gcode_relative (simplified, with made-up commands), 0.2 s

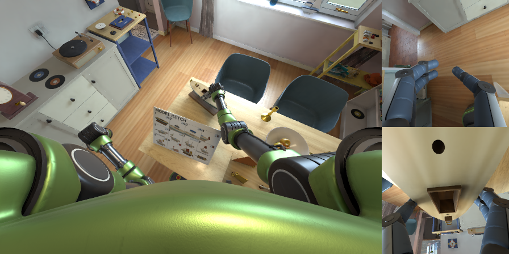R 760 -138 891, 33 32 -89, -69 72 1, 103, tips 0 -60 146, 12 60 147, -12 61 147. L 320 552 1005, -9 69 -72, 63 -52 -58, 27, tips 0 22 146, 12 -21 147, -12 -21 147. Base. Head 0 66. Camera 98 0 1731, 40 0 -91, 0 -100 0

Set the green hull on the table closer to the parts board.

T1 G91 G1 X-1.2 Y-0.6 Z11.4 A0.0 B0.0 C0.0 S88.2
T2 G91 G1 X-0.4 Y-0.1 Z0.2 A0.0 B0.0 C0.0 S27.2
